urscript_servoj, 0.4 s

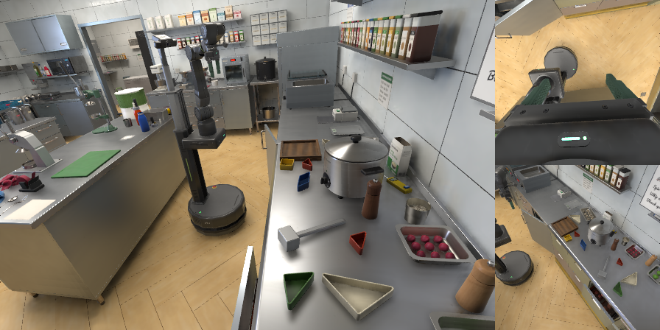R joints 40 12 52 0 115 -40, 319 -301 533, 0 0 -100, 0 -100 0, 110. Torso joints 537. Base. Camera 832 -1726 715, -23 85 -48, 97 20 -11
servoj([0.6935, 0.2158, 0.9134, -0.0005, 2.0087, -0.6942])
rq_move(0)
set_torso([0.537])
set_base([0.000, 0.000, 0.0000])

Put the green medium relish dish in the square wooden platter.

servoj([0.6504, 0.2651, 0.9323, -0.0005, 1.9415, -0.6554])
